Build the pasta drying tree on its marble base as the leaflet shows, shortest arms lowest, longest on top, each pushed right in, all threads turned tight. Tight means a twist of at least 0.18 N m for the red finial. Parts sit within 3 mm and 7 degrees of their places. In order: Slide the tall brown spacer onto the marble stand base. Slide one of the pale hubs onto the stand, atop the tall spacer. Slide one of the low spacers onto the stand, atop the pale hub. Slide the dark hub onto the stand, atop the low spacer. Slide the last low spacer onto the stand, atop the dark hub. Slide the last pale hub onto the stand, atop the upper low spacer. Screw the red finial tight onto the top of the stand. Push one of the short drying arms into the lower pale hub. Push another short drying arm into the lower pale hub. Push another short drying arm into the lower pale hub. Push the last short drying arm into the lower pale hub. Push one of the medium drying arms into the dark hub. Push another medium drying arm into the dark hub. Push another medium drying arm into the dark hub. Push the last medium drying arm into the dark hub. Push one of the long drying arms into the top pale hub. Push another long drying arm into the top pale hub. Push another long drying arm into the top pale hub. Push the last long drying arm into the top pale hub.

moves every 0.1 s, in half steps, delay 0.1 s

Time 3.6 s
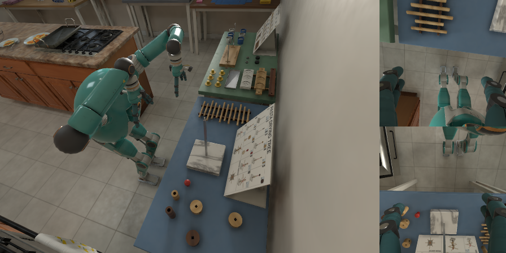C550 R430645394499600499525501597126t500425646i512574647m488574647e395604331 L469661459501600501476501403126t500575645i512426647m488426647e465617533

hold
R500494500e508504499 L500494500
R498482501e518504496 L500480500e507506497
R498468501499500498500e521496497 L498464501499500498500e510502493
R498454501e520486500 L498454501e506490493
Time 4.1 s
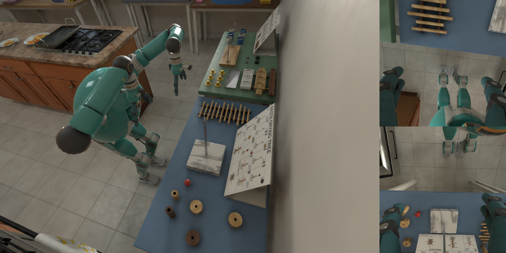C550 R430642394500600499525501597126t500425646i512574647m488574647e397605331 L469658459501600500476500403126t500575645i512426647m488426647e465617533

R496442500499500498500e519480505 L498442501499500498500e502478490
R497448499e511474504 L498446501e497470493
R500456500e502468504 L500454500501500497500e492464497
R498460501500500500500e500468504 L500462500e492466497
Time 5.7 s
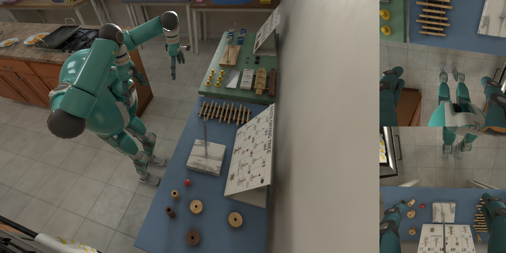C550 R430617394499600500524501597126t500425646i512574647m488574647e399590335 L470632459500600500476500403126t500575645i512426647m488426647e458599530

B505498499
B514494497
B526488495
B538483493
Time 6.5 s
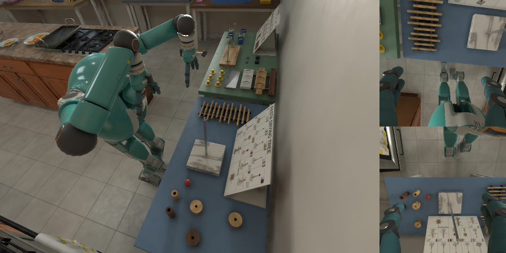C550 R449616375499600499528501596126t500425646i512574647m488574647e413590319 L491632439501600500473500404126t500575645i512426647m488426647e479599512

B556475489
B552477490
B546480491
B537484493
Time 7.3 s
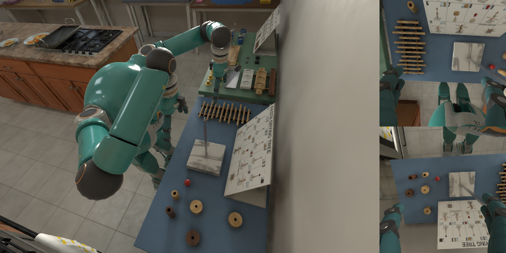C550 R474617347499600500532500595126t500425646i512574647m488574647e437590291 L519632409500600501468501405126t500575645i512426647m488426647e513599481

hold
hold
hold
hold
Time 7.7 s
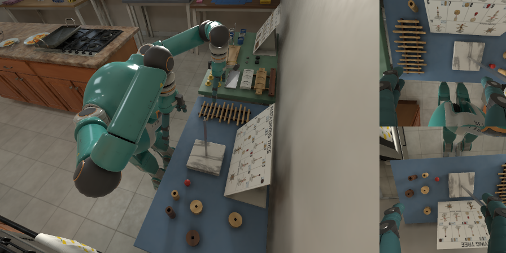C550 R473616348499600500532501595126t500425646i512574647m488574647e437590292 L518632410500600500468500405126t500575645i512426647m488426647e512599482

hold
hold
L500500500
hold
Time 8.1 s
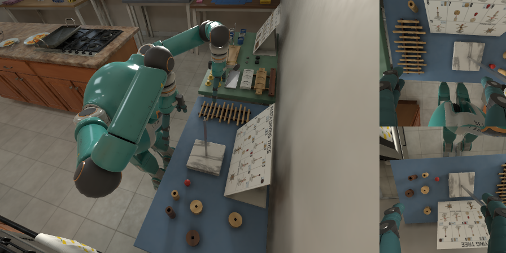C550 R473616348499600499532501595126t500425646i512574647m488574647e437590292 L518632410501600500468500405126t500575645i512426647m488426647e512599481

R498494496502498499500t500507500i500493500m500493500 L502496504
R494480489503494496500t500512500i500488500m500488500e476482493 L507486512499502498500e491478514
R488490470508486489500t500511500i500489500m500489500e433480473 L517496527498504496500e483468536
R478530442515472481500t500509499i500490499m500490499e380510442 L529532550497506495500e480486563
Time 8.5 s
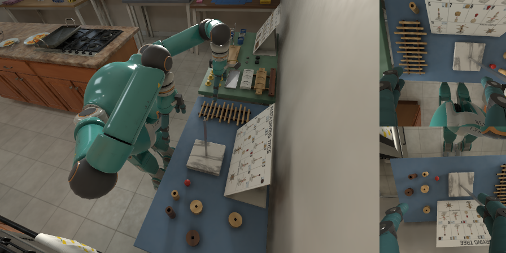C550 R473614347502600501529498596113t500434646i512564647m488564647e435588291 L519631412501600500467500405126t500575645i512426647m488426647e512597483

R470570419519466476500t500507500i500489500m500489500e345542431 L534566572499506494500e480516581
R468584411517468477500t500506500i500489500m500489500e329544449 L531578583501504493500e477530588
R466584412513470482500t500506500i500488500m500488500 L523576592502502492500
R466584412509474486500t500507500i500489500m500489500 L512570598502500492500
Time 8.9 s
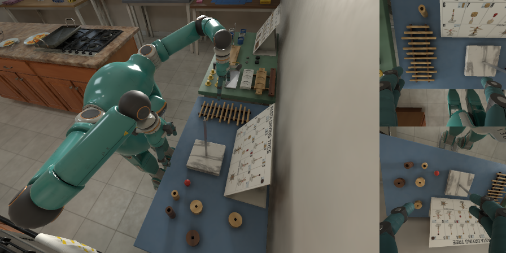C550 R467629330515597516505483598091t500443646i512551647m488551647e405594279 L527645428506600499464502407126t500575645i512426647m488426647e507598499

R467588413507478487500t500507500i500489500m500489500 L505570602502496492500
R467592418504478486500t500508500i500488500m500488500 L505566602501496493500
R468598424502478483500t500509500i500488500m500488500 L506566604499496494500
R470606437499476478500t500509500i500495500m500495500 L508566603497496495500
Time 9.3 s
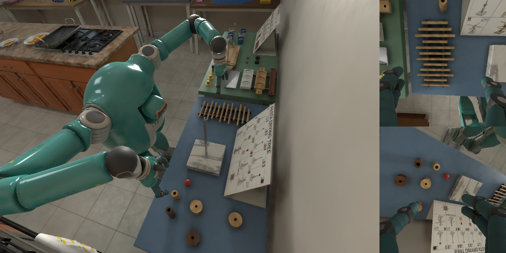C550 R459649312521595525486478597069t500452646i512538647m488538647e376591283 L528660450512599500466504406126t500575645i512426647m488426647e496603518

R472614452494472472500t500509500i500495500m500495500 L510566599495498496500
R475620466490470465500t500510500 L513562595495500496500
R480622479489472463500t500502499i500496499m500496499 L514552581494500497500
R486620491489474463500t500511498i500490498m500490498 L512538560494500497500
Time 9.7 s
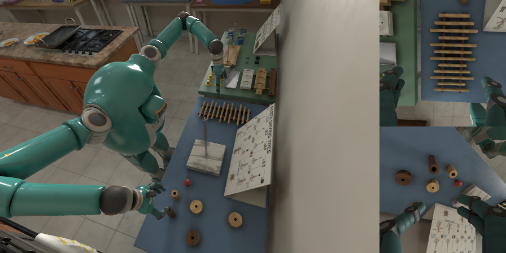C550 R454674302536589527463487592052t500463646i512532647m488532647e366587288 L531674471515599497467502405126t500575645i512426647m488426647e481602533

R493602499490480469500t500502500i500499500m500499500 L507522535
R501576502492490481500t500510498i500495499m500495499 L503510514
R505544504t500500501i500504501m500504501
R504518503 L500500500
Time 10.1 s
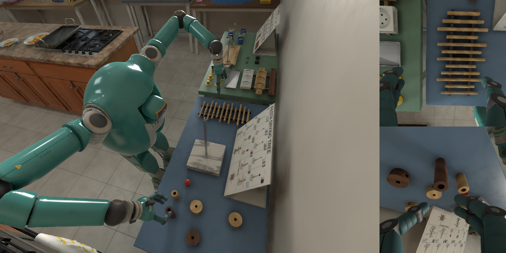C550 R453693303549583528451500587039t500470644i512526646m488527646e370592284 L532678478516599494467500405126t500575645i512426647m488426647e475601536

hold
R500500500i500502500m500502500
hold
R499508498
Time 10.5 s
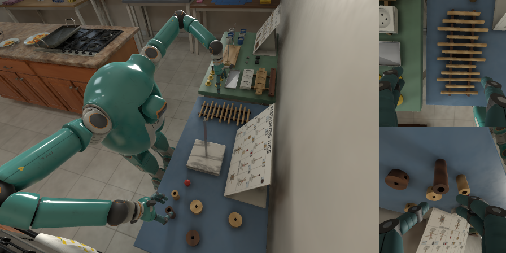C550 R453694303549583528451500587045t500468646i512530647m488530647e371593283 L532678478516599495467500405126t500575645i512426647m488426647e475601536

R500524496
R499542494
R499552494
R499548494
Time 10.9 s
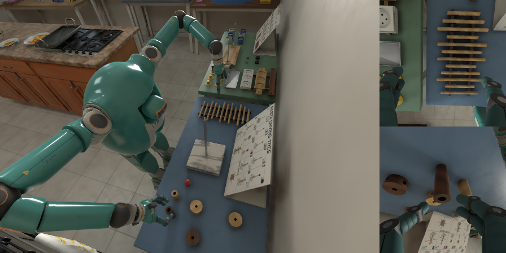C550 R453701302549583528451500587046t500468646i512531646m488531646e373596282 L532678478516599495468500405126t500575645i512426647m488426647e475601536

R499536498
R498520501
R499508498
R499502498
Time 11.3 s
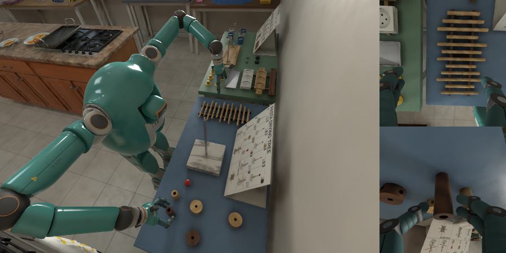C550 R453707302549583528451500587046t500468646i512531646m488531646e377601279 L532678478516599495467500405126t500575645i512426647m488426647e475601536

hold
hold
Rt500508500i500493500m500493500
Rt500513500i500488500m500488500
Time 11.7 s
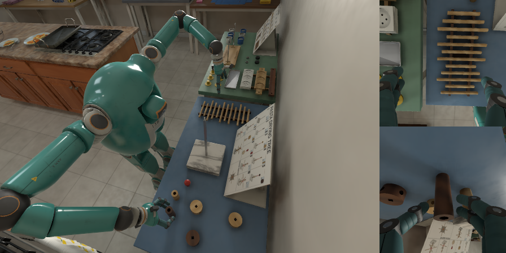C550 R453708302549583528451500587045t500468646i512530646m488530646e377601279 L532678478516599495468500405126t500575645i512426647m488426647e475601536

Rt500513500i500488500m500488500
Rt500502499i500499500m500499500
Rt500505498i500497499m500497499
Rt500510496i500494498m500493498
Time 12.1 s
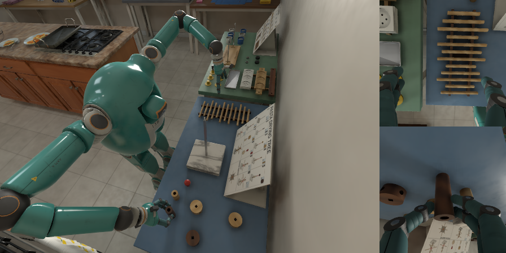C550 R453707302549583528451500587027t500478646i512522647m488522647e377601279 L532678478516599495468500405126t500575645i512426647m488426647e475601536

Rt500512496i500491497m500491497
Rm500491497
R500490500i500491497m500490497
R501470502501498502500
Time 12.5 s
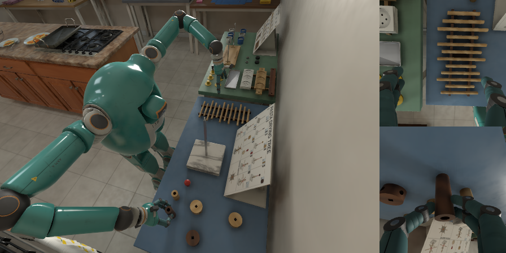C550 R452707302549583528451500587024t500480645i512521646m488521646e377601279 L532678478516599495467500405126t500575645i512426647m488426647e475601536

R513444516501492506500
R532424537501484515500
R545414553503478523500
R552410563504474525500
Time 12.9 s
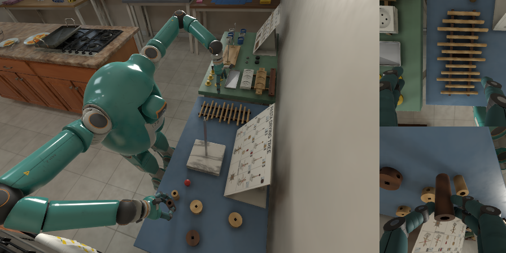C550 R458692308537587533442493581024t500480645i512520646m488521646e376597280 L532678478516599495468500405126t500575645i512426647m488426647e475601536

R555410568504474525500
R557408572502476521500
R552408572499482519500e581512486
R546406573494490514500e586502495
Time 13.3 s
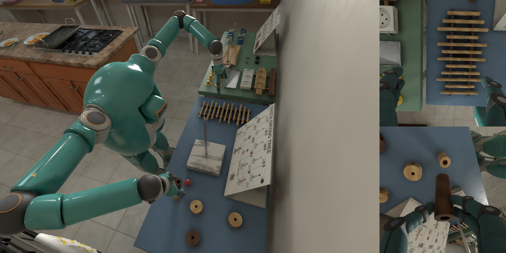C550 R468675321518590539432483572024t500480645i512520646m488521646e387601277 L532678478516599495468500405126t500575645i512426647m488426647e475601536

R543404572490496507500e583490503
R539404572488502502500
R538404570487504498500
R537406573489504492500
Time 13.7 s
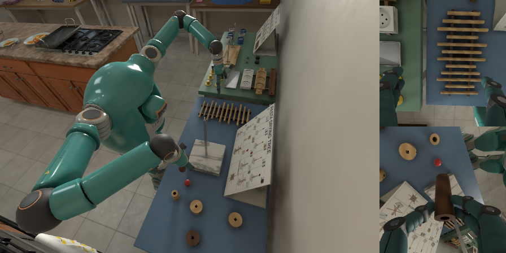C550 R477654337513594531432486572024t500480645i512520646m488521646e405599278 L532678478516599495467500405126t500575645i512426647m488426647e475601536

R540406574493504488500
R541408576498500488500
R544412576503496485500e565464533
R545416576508492482500
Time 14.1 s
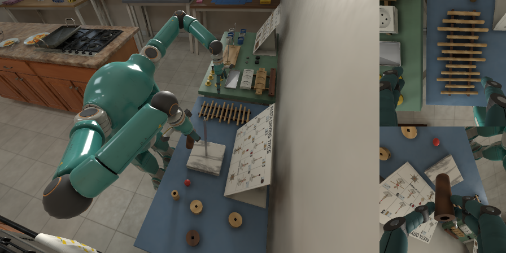C550 R487634353522594526432495573024t500480645i512520646m488521646e421593283 L532678478516599495468500405126t500575645i512426647m488426647e475601536

R545418576513490482500
R545424576515488481500
R540450562512488484500
R525490539508492489500
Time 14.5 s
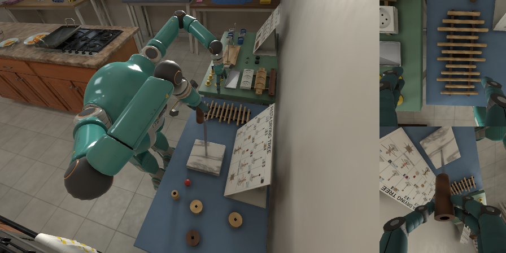C550 R497617369532588536426499567024t500480645i512520646m488521646e434588290 L532678478516599495467500405126t500575645i512426647m488426647e475601536

R512512518505496493500
R503510505
R500502500
hold
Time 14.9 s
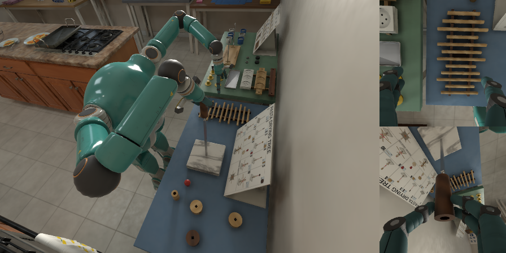C550 R499618373534585540424500565024t500480645i512520646m488521646e437589292 L532678478516599495467500405126t500575645i512426647m488426647e475601536

hold
R500502500
R501506502503500501500
R501510502e496502497
R501510502e497500499
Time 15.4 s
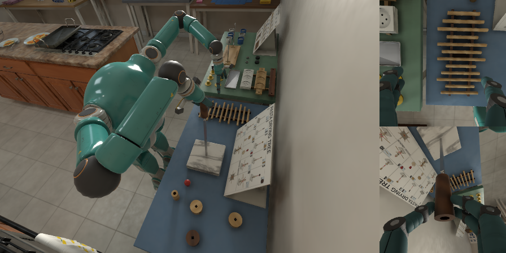C550 R500619373534585541424499565024t500480645i512520646m488521646e437589291 L532678478516599495467500405126t500575645i512426647m488426647e475601536

R501510502502500499500e496502497
R501514502
R500512500
R500510500
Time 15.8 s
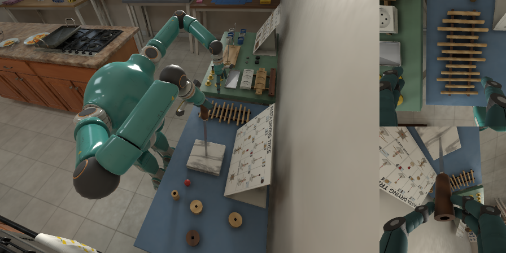C550 R500621374534584541424499565024t500480645i512520646m488521646e437590291 L532678478516599495468500405126t500575645i512426647m488426647e475601536

R500510500
R500510500
R500510500
R500510500
